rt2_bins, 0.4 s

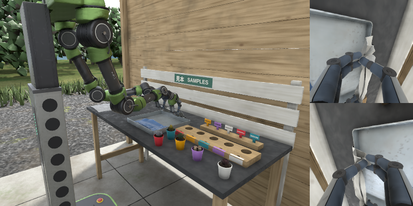R 713 -86 889, 45 1 -89, -89 -1 -45, 0, tips 0 6 141, 12 18 144, -12 16 145. L 706 85 889, 45 1 -89, 89 1 45, 0, tips 0 4 141, 12 -7 144, -12 -7 144. Base. Camera -246 -1122 1320, 57 78 -25, 81 -59 -1

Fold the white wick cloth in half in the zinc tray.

0 113 128 117 129 124 128 255 128 128 128 128 128 128 128 128 128 113 128 117 128 124 128 255 128 128 128 128 128 128 128 128 128 128 128 128
